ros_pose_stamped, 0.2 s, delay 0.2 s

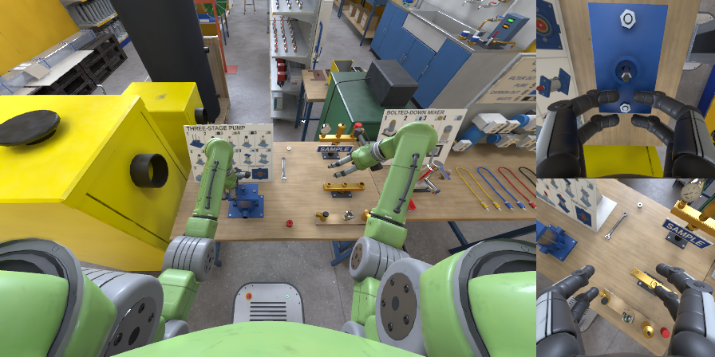R 532 -281 289, 41 28 -87, 57 -82 0, 86, tips 19 -51 147, 18 51 147, -18 51 147, -18 -50 147. L 498 155 143, 0 0 -100, -100 -1 0, 15, tips 18 16 131, 18 -16 131, -18 -16 130, -18 16 131. Base. Head 0 55. Camera 106 0 806, 57 0 -82, 0 -100 0
right_pose: {position: {x: 0.5325, y: -0.2810, z: 0.2886}, orientation: {x: -0.922, y: -0.289, z: -0.246, w: 0.076}}
right_gripper: {position: 0.0855}
right_thumb: {thumb_x: 0.0187, thumb_y: -0.0508, thumb_z: 0.1466}
right_index: {index_x: 0.0184, index_y: 0.0507, index_z: 0.1468}
right_middle: {middle_x: -0.0184, middle_y: 0.0508, middle_z: 0.1466}
right_ring: {ring_x: -0.0184, ring_y: -0.0501, ring_z: 0.1471}
left_pose: {position: {x: 0.4979, y: 0.1552, z: 0.1427}, orientation: {x: -0.710, y: 0.704, z: -0.001, w: 0.001}}
left_gripper: {position: 0.0154}
left_thumb: {thumb_x: 0.0185, thumb_y: 0.0158, thumb_z: 0.1307}
left_index: {index_x: 0.0184, index_y: -0.0156, index_z: 0.1305}
left_middle: {middle_x: -0.0184, middle_y: -0.0156, middle_z: 0.1302}
left_ring: {ring_x: -0.0184, ring_y: 0.0158, ring_z: 0.1307}
base: {forward: 0.0000, left: 0.0000, turn_left: 0.000}
head: {pan: 0.001, tilt: 0.959}

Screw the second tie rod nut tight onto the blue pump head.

right_pose: {position: {x: 0.5324, y: -0.2812, z: 0.2886}, orientation: {x: -0.922, y: -0.290, z: -0.246, w: 0.076}}
right_gripper: {position: 0.0860}
right_thumb: {thumb_x: 0.0187, thumb_y: -0.0510, thumb_z: 0.1466}
right_index: {index_x: 0.0184, index_y: 0.0510, index_z: 0.1468}
right_middle: {middle_x: -0.0184, middle_y: 0.0513, middle_z: 0.1465}
right_ring: {ring_x: -0.0184, ring_y: -0.0511, ring_z: 0.1470}
left_pose: {position: {x: 0.4908, y: 0.1640, z: 0.1417}, orientation: {x: -0.905, y: 0.424, z: 0.000, w: 0.001}}
left_gripper: {position: 0.0213}
left_thumb: {thumb_x: 0.0185, thumb_y: 0.0188, thumb_z: 0.1307}
left_index: {index_x: 0.0184, index_y: -0.0186, index_z: 0.1305}
left_middle: {middle_x: -0.0184, middle_y: -0.0186, middle_z: 0.1302}
left_ring: {ring_x: -0.0184, ring_y: 0.0188, ring_z: 0.1307}
base: {forward: 0.0001, left: 0.0000, turn_left: 0.000}
